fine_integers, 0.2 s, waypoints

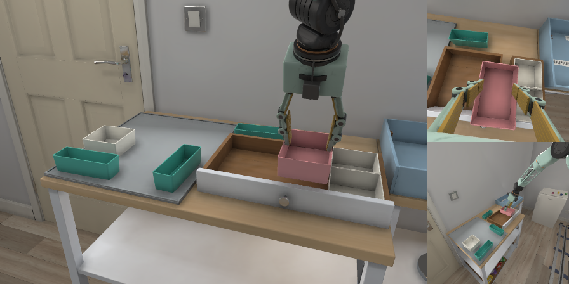R 946 -401 141, 36 0 -93, -1 -100 0, 94. Base. Camera 147 -441 493, 85 31 -43, 34 -94 -1
94589,-40087,14094,30852,-97,5752,9379,0,0,0

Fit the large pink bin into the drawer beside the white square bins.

94594,-40089,12389,30850,-101,5750,9382,2,41,0
